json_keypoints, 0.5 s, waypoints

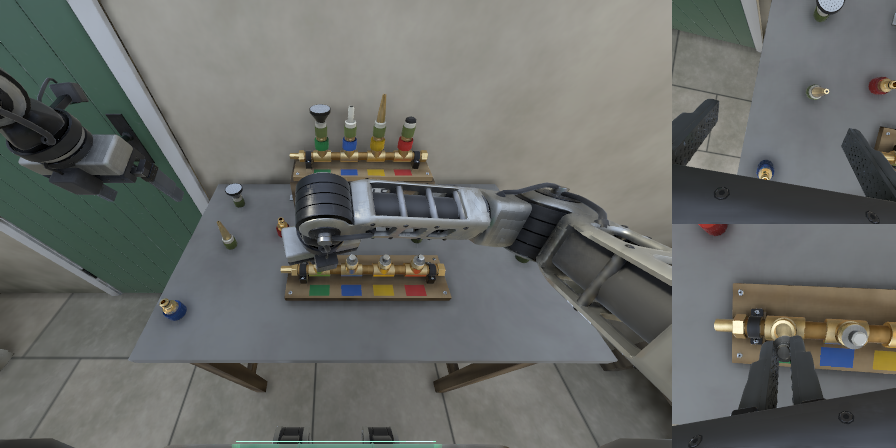R 366 31 114, 30 8 -95, 26 -96 0, 12. L 426 340 223, 34 0 -94, -1 -100 0, 110. Base. Head 0 49. Camera 118 0 496, 66 0 -75, 0 -100 0
{"right": {"points": [329.8, 21.3, 228.0, 361.6, 46.9, 114.0, 370.0, 15.9, 113.9]}, "left": {"points": [384.9, 340.5, 335.7, 425.5, 275.1, 223.0, 426.2, 405.1, 222.9]}, "base": [0.0, 0.0, 0.000], "head": [0.000, 0.855]}

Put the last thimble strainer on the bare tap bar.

{"right": {"points": [342.7, 25.2, 213.3, 374.6, 49.9, 99.3, 382.5, 20.9, 99.2]}, "left": {"points": [385.1, 340.4, 335.6, 425.6, 275.2, 222.8, 426.3, 405.2, 222.8]}, "head": [-0.001, 0.854]}
